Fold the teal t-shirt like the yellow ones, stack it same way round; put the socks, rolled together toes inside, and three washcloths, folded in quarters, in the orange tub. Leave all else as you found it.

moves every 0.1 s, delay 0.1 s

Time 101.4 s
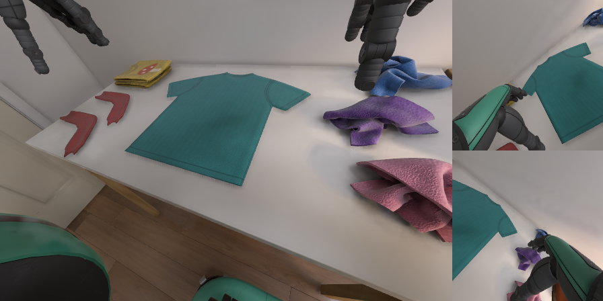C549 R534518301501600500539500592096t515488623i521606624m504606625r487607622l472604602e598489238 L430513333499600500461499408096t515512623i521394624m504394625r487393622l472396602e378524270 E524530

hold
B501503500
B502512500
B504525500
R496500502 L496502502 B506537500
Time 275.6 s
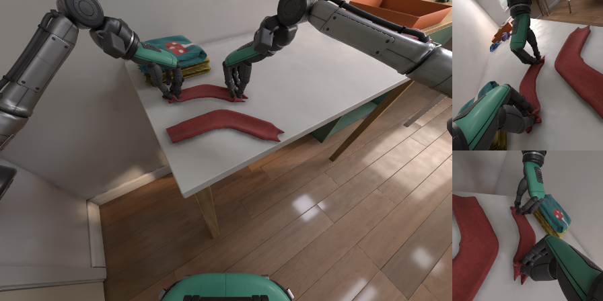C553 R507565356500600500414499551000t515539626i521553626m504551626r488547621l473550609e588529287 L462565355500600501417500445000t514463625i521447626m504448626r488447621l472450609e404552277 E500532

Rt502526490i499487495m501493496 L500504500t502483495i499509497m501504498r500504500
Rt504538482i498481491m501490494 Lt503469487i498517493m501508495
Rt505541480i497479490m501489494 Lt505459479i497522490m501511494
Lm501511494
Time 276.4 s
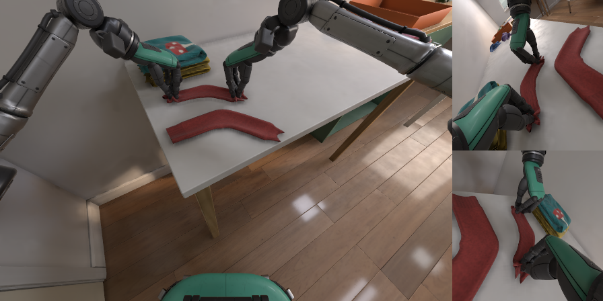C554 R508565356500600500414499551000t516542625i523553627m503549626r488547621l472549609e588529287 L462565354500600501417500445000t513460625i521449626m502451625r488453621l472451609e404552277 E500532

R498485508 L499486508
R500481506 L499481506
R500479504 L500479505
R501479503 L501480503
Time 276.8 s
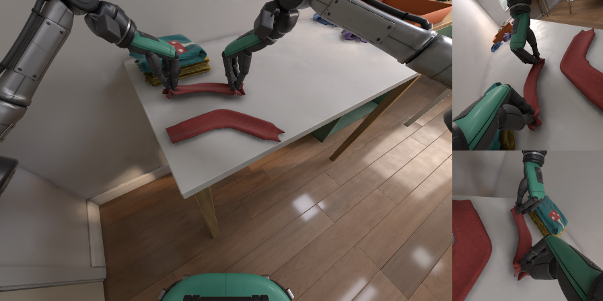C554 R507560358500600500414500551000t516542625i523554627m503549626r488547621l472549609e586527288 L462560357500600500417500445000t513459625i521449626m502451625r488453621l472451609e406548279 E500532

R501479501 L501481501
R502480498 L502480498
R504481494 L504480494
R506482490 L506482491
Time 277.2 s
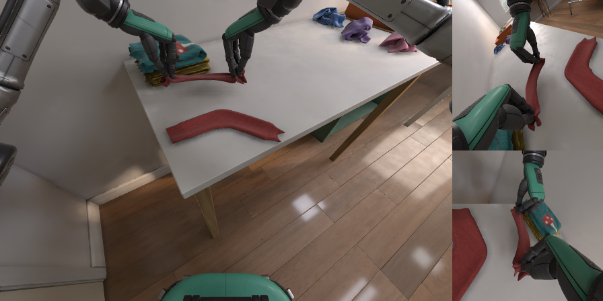C554 R508551359500600500414500551000t516542625i523554627m503549626r488547621l472549609e584523289 L463551358500600500417500445000t513459625i521449626m502451625r488453621l472451609e408544282 E500532

R507483488e511491494 L508484488
R508486487 L508485486
R508488486 L507487486
R507491488 L507491488
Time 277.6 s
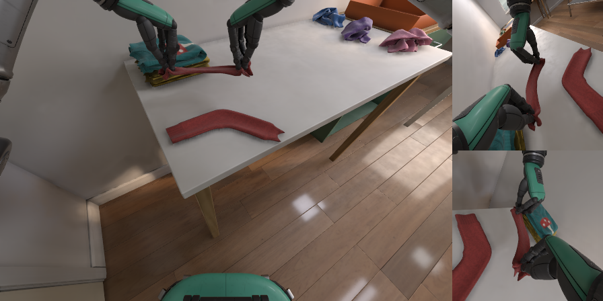C554 R511544354500600500414500551000t516542625i523554627m503549626r488547621l472549609e588520287 L466544353500600501417500445000t513459625i521449626m502451625r488453621l472451609e408542283 E500532

R504495493 L504495493
hold
hold
hold
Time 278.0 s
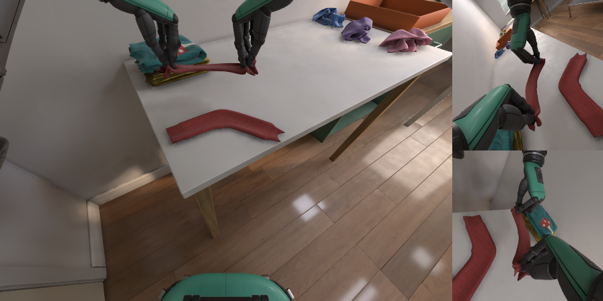C554 R513542351500600500414500551000t516542625i523554627m503549626r488547621l472549609e591520285 L467541350500600501417500445000t513459625i521449626m502451625r488453621l472451609e407542283 E500532

hold
R502499493 L503500493
R505500487 L505500487
R507501483 L506500482
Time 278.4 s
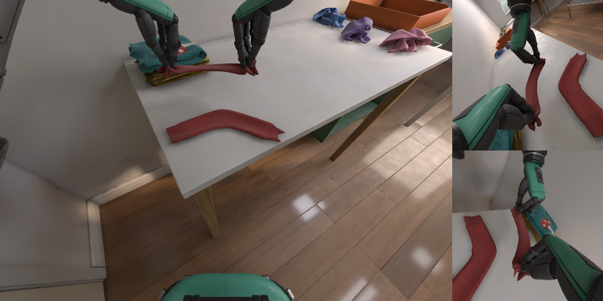C554 R513542350500600500414500551000t516542625i523554627m503549626r488547621l472549609e592520285 L468541349500600501417500445000t513459625i521449626m502451625r488453621l472451609e407542282 E500532

R507501482 L506501481
R506502481 L507502480499501499500
R507503480 L507503479
R507504479 L507503479
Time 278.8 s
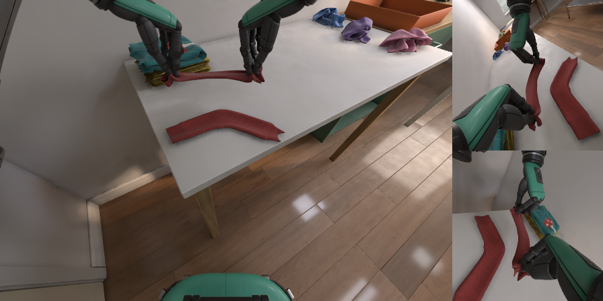C554 R516542342500600500414500551000t516542625i523554627m503549626r488547621l472549609e598521281 L471542341500600501416501445000t513459625i521449626m502451625r488453621l472451609e405544280 E500532

R507504479e515501488 L507504479
R506505481e514500488 L507506480
R506507482 L506507481
R505508483 L505507483e492503493
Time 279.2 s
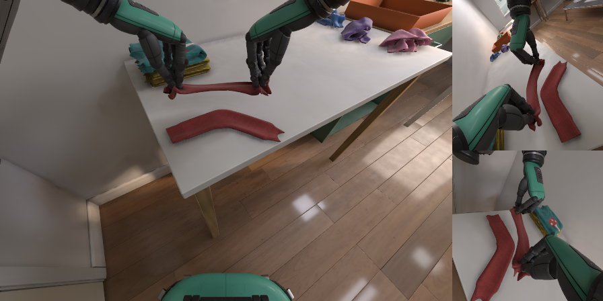C554 R519544334500600501414500551000t516542625i523554627m503549626r488547621l472549609e605522276 L474544332500600501416501445000t513459625i521449626m502451625r488453621l472451609e402547277 E500532

R504508485 L504508485
R503509488 L503509487
R503509490 L503509489
R502510491 L502510491
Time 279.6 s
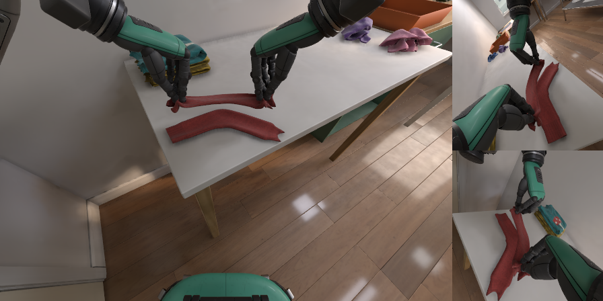C554 R520548327500600500414500551000t516542625i523554627m503549626r488547621l472549609e609523272 L476548326500600500416501445000t513459625i521449626m502451625r488453621l472451609e399549274 E500532

R501511493 L501511493
R501514495 L500513495
R500516496 L500515495
R500517497 L500516496
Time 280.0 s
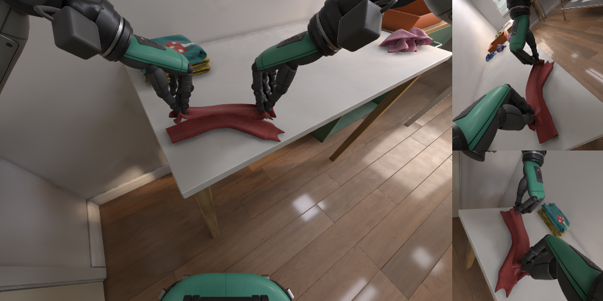C554 R521552324500600500414500551000t516542625i523554627m503549626r488547621l472549609e611525269 L476552323500600500416501445000t513459625i521449626m502451625r488453621l472451609e398551272 E500532

R500516497 L500516497
R500514498 L500514498
R500512499 L499512498
R500507499 L500507499
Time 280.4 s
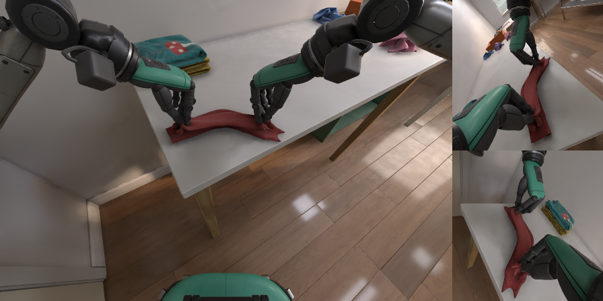C554 R521559323500600500414500551000t516542625i523554627m503549626r488547621l472549609e612528268 L476559321500600500416500445000t513459625i521449626m502451625r488453621l472451609e396554268 E500532

hold
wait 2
R500500500
Rt504536481i496479490m502491494r500501501l500501500 Lt506464482i498520491m503509495r500499500l500499500
Rt502520490i497490495m501500497r499509501l498508501 L499499500t504479490i499508496m502501498r500496500l499493501
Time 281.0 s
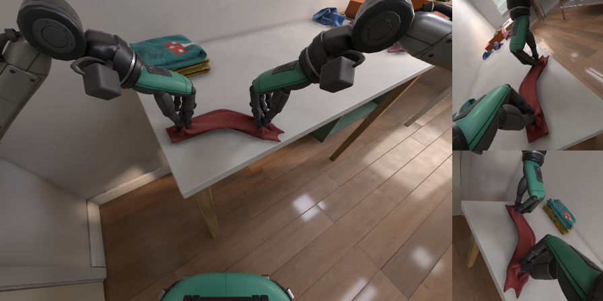C554 R521562323500600500414500551000t516542625i523554627m503549626r488547621l472549609e612529268 L476561321500600500416500445000t513459625i521449626m502451625r488453621l472451609e395555267 E500532

Rt500494499i499509500m501510499r499521502l498519501 Lt502504498i500490500m501486500r499478502l498481501
Rt499480500i499516500m500521500r499521500l499521501 Lt501520500i500479500m501482500r499478501l499479501
R500499500t499475500i499517499m501520500r501513499l501517499 L500499500t502522500i500479500m501484500r500483500l501481499
R500498500t499481500r501508499l502509499 Li500484499m501487500r501492499l502492499
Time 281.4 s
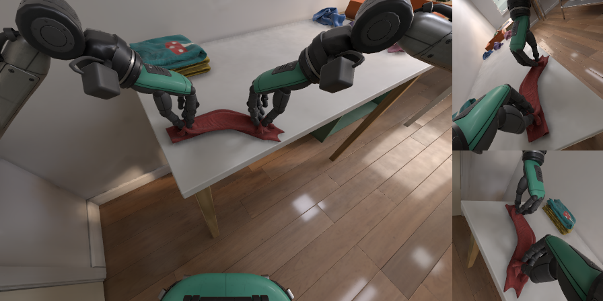C554 R521562323500600500414500551007t516538624i522561626m504559625r487564623l470565611e612529268 L476561321500600500416500445007t514463624i521442626m503440625r487436623l471436610e395555267 E500532

R500498499501500501500t500493500i500505499m500505500r501505500l502505499 L500499500t500506500i500495499m500493500r501496499l501495499
Rr500504500 L500499500
R500499500500500500500i500499500 L500499500l500498500
L500499500r500499500
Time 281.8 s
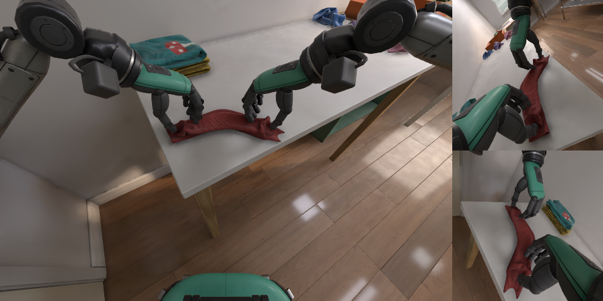C554 R521561323499600501414499551037t515521624i521573625m504573625r488572622l473574609e613529267 L476561321500600500416500445037t515479624i521427625m504428625r488428622l472426609e395555268 E500532

Rm500499500 L500499500501500501500
L500499500
R500499499 L500499500
hold
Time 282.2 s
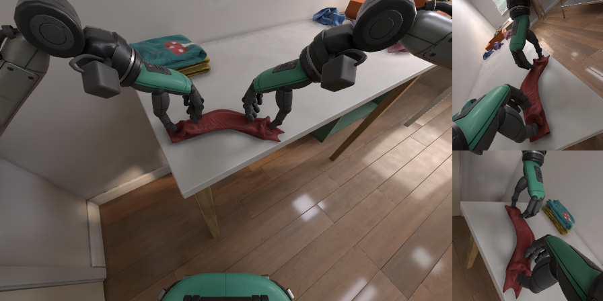C554 R521561323499600501414499551036t515521625i521572626m504572625r487573622l473575609e613529268 L476561322499600501416500445037t515479625i521428625m504427625r488427622l472425609e396554268 E500532

hold
R502492499e502494498 L499492499
R503484498 L498483498
R504478497 L497476498
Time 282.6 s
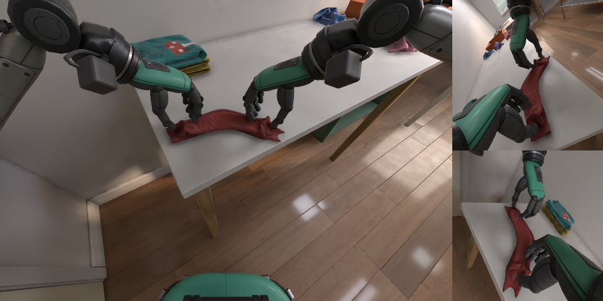C554 R521560322499600500414499551036t515521625i521572626m504572625r487573622l473575609e613528267 L476560321499600501416500445037t515479625i521428625m504427625r488427622l472425609e396554268 E500532

R504477497 L497475498
R505478498 L497476498499499499500
R504482498 L498480498
R502489498 L499488499500500500500
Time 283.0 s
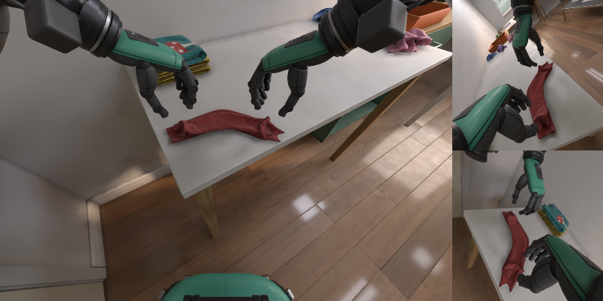C554 R523551322500600501414499551036t515521625i521572626m504572625r487573622l473575609e613525267 L475550321500600501417501445037t515479625i521428625m504427625r488427622l472425609e396550271 E500532

hold
hold
hold
R500504500 L498499498
R500509500499499500500 L495498497
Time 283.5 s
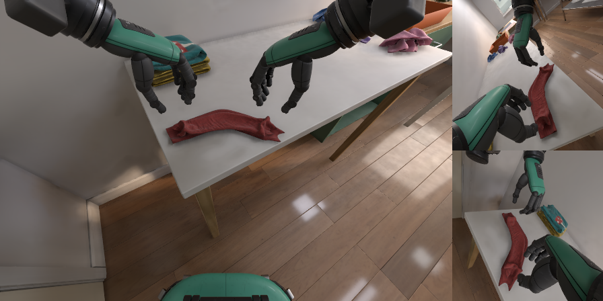C554 R524548321500600501414499551036t515521625i521572626m504572625r487573622l473575609e613524267 L474547321500600501417501445037t515479625i521428625m504427625r488427622l472425609e397549272 E500532

R500512499499498500500 L493497496
R500514499500498500500 L493497496
R501515499500498500500 L492496495
R500515499500498500500 L492496495
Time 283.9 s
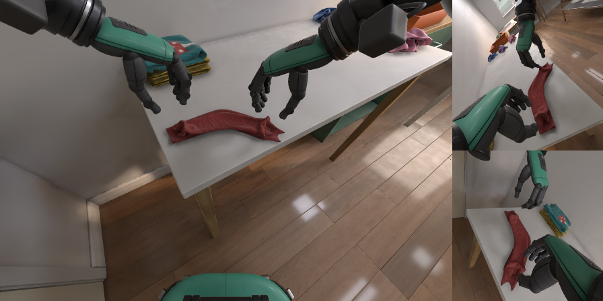C554 R524553321500600500413500549036t515521625i521572626m504572625r487573622l473575609e614526266 L472546319500600501417501445037t515479625i521428625m504427625r488427622l472425609e395549271 E500532

R500516499500497500500 L492496495499500500500
R500515499e502502497 L493497495
R500513499500498500500 L494497496
R501509499 L495498497
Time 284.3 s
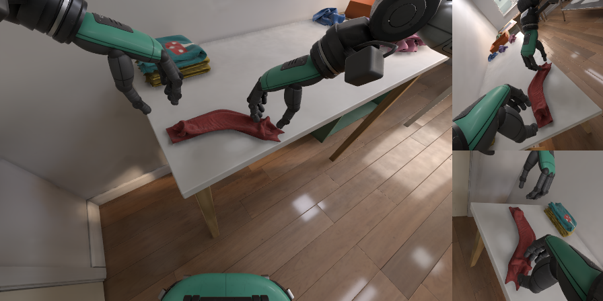C554 R524559321500600500411500546036t515521625i521572626m504572625r487573622l473575609e614528265 L469544317500600500417500445037t515479625i521428625m504427625r488427622l472425609e393548268 E500532

R501506499 L497499498
hold
hold
hold
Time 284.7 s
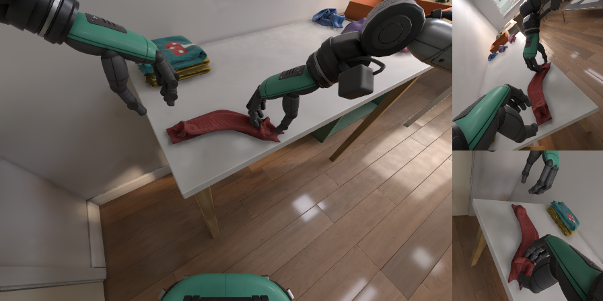C554 R524563321500600500411500545036t515521625i521572626m504572625r487573622l473575609e615529265 L467544316500600500417500445037t515479625i521428625m504427625r488427622l472425609e392548267 E500532

hold
hold
hold
R500499500
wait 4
R500501499
R500503499
R500503500
R500502500
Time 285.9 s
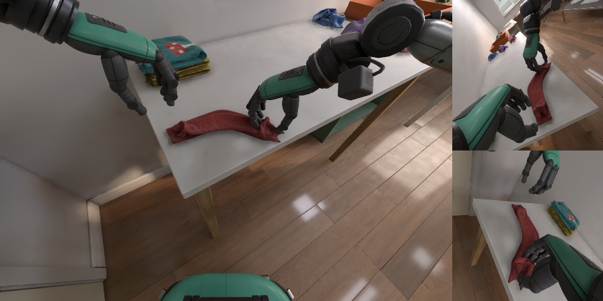C554 R524563320500600500411500545036t515521625i521572626m504572625r487573622l473575609e615529265 L467544316500600500417500445037t515479625i521428625m504427625r488427622l472425609e392548268 E500532

R500502500
R500503500
R500503500
R500503500
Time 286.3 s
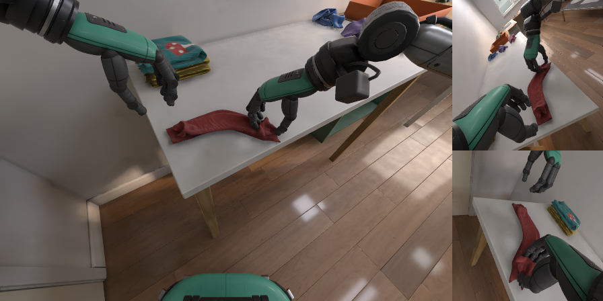C554 R524565321500600500411500545036t515521625i521572626m504572625r487573622l473575609e615530265 L467544316500600500417500445037t515479625i521428625m504427625r488427622l472425609e392548268 E500532

R500503500
R500503500
Ri500501500m500501501
hold
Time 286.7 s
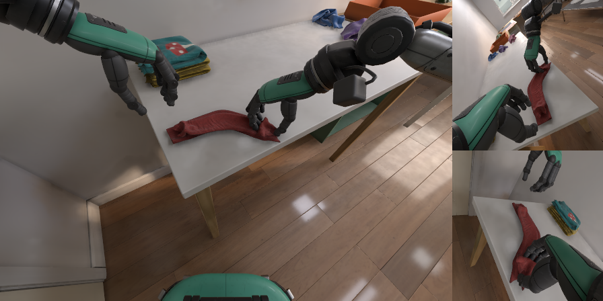C553 R524565321499600500411499545035t515521625i521571625m504571625r487573622l473575609e615530265 L467544316500600500417500445037t515479625i521428625m504427625r488427622l472425609e392548268 E500532

hold
Rt500506500i500496500m500496500r500495500l500496500
R498503500
R497502501t500506500i500496500m500495500r500495500l500496500
R497502501t500505500i500495500m500496500r500495500l500495500
R498503501t500505500m500496501r500495500
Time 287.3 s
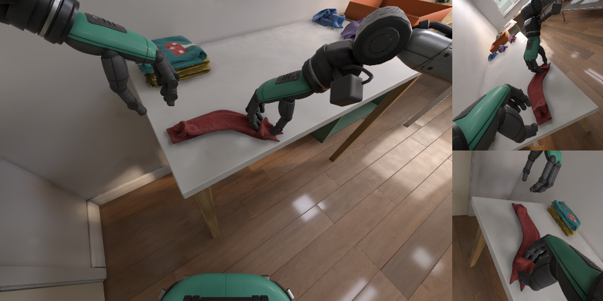C553 R523565321499600500411499545025t515527625i521567625m504567625r487568622l473570609e614530265 L467544316500600500417500445037t515479625i521428625m504427625r488427622l472425609e392548268 E500532

R497503501t500505500i500496501m500496501r500495500l500495500
R497503501t500505499i500496500m500496500r500495500l500495500
R497503501t500505499i500496500m500495500r500495500l500495500
R497503501t500505500i500495500m500496500r500495500l500495500
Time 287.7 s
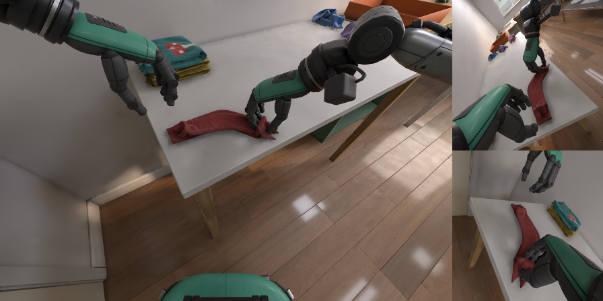C553 R522565322499600500411499545015t515532625i521562625m504561625r487562622l473565609e613530267 L467544316500600500417500445037t515479625i521428625m504427625r488427622l472425609e392548268 E500532

R498502501m500496500r500495500l500494500
R498502501t500503500i500496500m500496500r500495500l500494500
R497503501t500505500i500496500m500496501r500494500l500494500
Rt500506500i500496501m500496501r500494500l500494500
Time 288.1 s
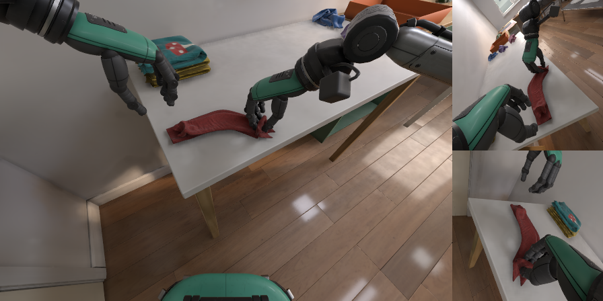C553 R520565323499600500411499545004t515536625i521555625m504555625r487555622l472557609e612530268 L467544316500600500417500445037t515479625i521428625m504427625r488427622l472425609e392548268 E500532

Ri500496501m500496501r500494500l500494500
R500503500t500504499i500495499m500495500r500495500l500494500
Ri500494498m500494499
R500503500t500513496i500494498m500498499
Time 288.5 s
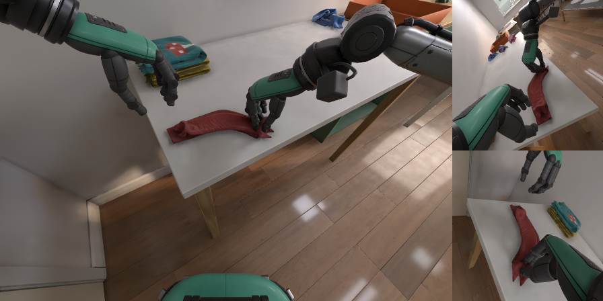C553 R520565323499600500411499545001t515536626i521552626m504552626r487549622l472551610e612530268 L467544316500600500417500445037t515479625i521428625m504427625r488427622l472425609e392548268 E500532

Rt502528490i499489495m500496497
Rt504540482i498483492m501493495
Rt505542479i497480490m501491495
hold
hold
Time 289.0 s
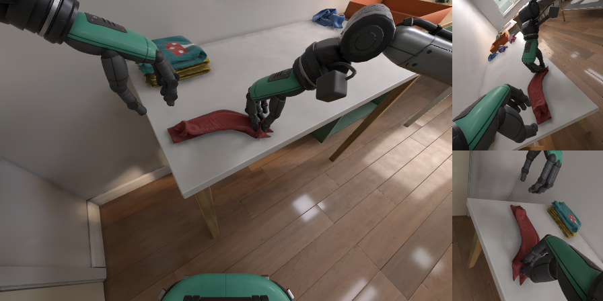C553 R520565323499600500411499545000t515537626i522551626m504551625r487547622l472549610e612530269 L467544316500600500417500445037t515479625i521428625m504427625r488427622l472425609e392548268 E500532

R499498500498500497500
R498496500497500494500
R497494501496499492500
R496492501496499491500
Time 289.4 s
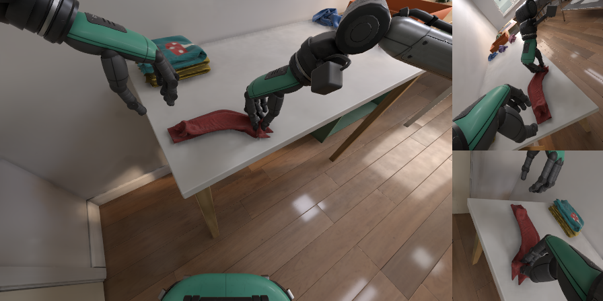C554 R520564323503600498411504545000t516538625i522551626m504551625r487547622l472549610e610529270 L467544316500600500417500445037t515479625i521428625m504427625r488427622l472425609e392548268 E500532

R495491501495500490500
R495492502495500489500t504539480
R494493503494500487500
R494494503494500486500
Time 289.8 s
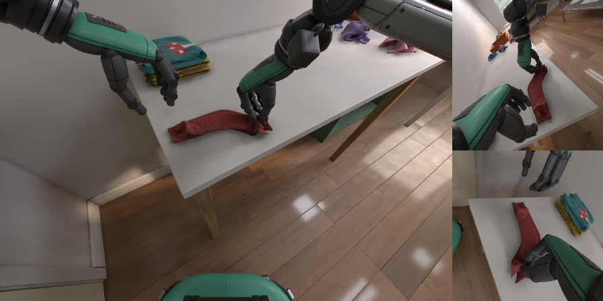C554 R518561324520597489413523543000t516538625i522551626m504551625r487547622l472549610e603526278 L467544316500600500417500445037t515479625i521428625m504427625r488427622l472425609e392548268 E500532

R493496503494500486500
R492497503493500486500
R491497504493500485500
R491497504493500485500
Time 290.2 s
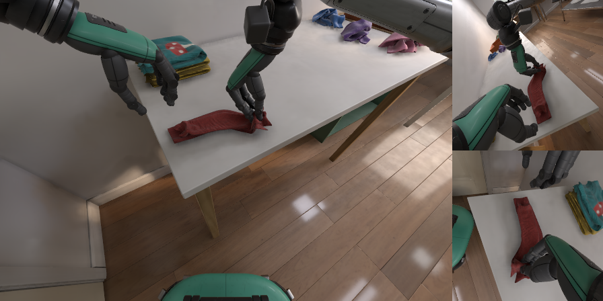C554 R516559325540589479420545539000t516538625i522551626m504551625r487547622l472549610e590521286 L467544316500600500417500445037t515479625i521428625m504427625r488427622l472425609e392548268 E500532

R492499503493500485500e465488512
R493501503493500486500e467489509
R494502503494500486500
R494504502494499487500e468492506
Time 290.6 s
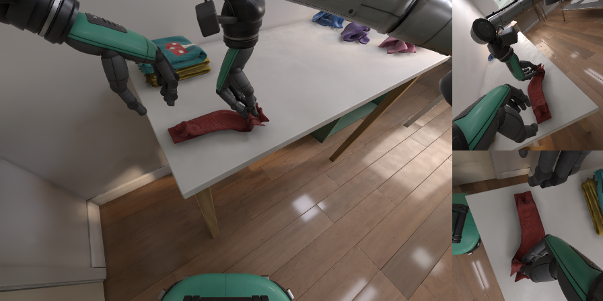C553 R514559326556578471430563534000t516538625i522551626m504550625r487547622l472549610e575516291 L467544316500600500417500445037t515479625i521428625m504427625r488427622l472425609e392548268 E500532

R495505502495499488500e472491503
R496505502495500490500e475494502
R496506501496500491500e478497501
R497506501497500492500e481499501
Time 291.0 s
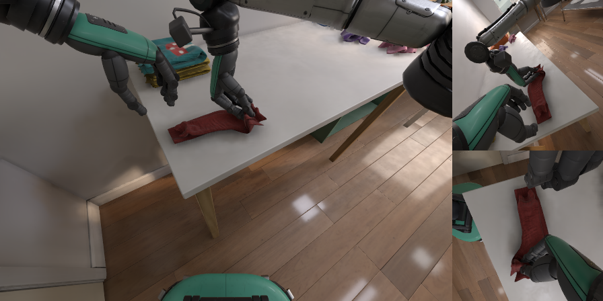C553 R512561327570562465444578527000t515538625i522551626m504550625r487547622l472549610e563513293 L467544317500600500417500445037t515479625i521428625m504427625r488427622l472425609e392548268 E500532

Re489500501
R500501500
R500500499500500500500
R500500499
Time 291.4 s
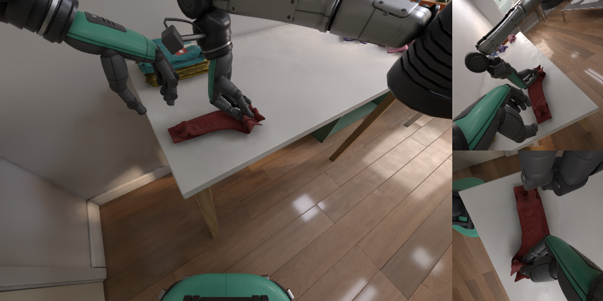C554 R511562327573557464449582525000t515538625i522551626m504550625r487547622l472549610e558513293 L467544316500600500417500445037t515479625i521428625m504427625r488427622l472425609e392548268 E500532

hold
hold
R499498501500499500500
R497496501500498500500
